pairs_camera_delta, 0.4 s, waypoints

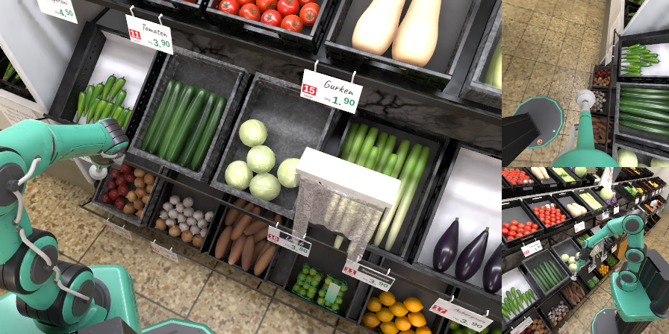R -400 12 1077, -40 26 88, 21 -91 36, 40. Camera 2028, -2 -57 -82

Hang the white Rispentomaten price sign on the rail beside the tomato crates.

position x=+2 y=+54 z=+78 rotation rx=+0.0 ry=-0.1 rz=+0.1
